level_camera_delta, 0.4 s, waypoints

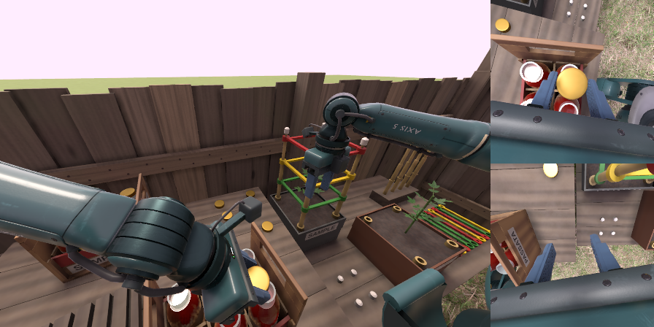R 195 282 349, -1 100 0, 86 1 51, 54. L 18 319 146, 51 84 19, 34 1 -94, 45. Base. Camera 564, 0 50 87, 100 0 0

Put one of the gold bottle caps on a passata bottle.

R500500500500499500500 L520540510500500500490 B500500500
